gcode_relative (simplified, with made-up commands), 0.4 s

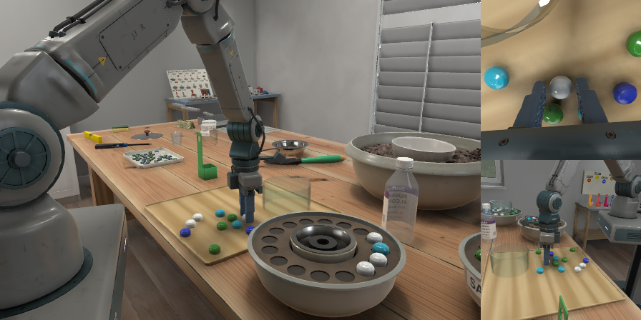R 448 361 22, 0 1 -100, 5 -100 -1, 34. Camera 235 -447 398, 23 94 -27, 97 -25 -2

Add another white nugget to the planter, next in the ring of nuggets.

G91 G1 X0.0 Y0.0 Z0.0 A0.0 B0.0 C0.0 S0.0
